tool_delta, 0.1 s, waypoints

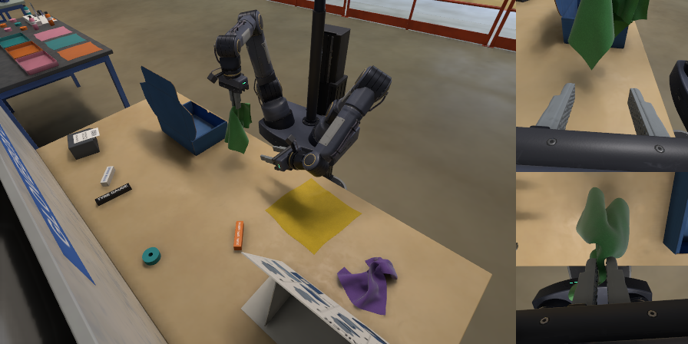R -122 599 985, 1 100 -1, -76 1 65, 9. L -1 736 848, -67 32 67, 71 0 70, 59. Base. Camera 1675, -4 70 71, 100 6 0

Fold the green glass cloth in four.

R507499491499500476491 L502500507497509501500 B500501500
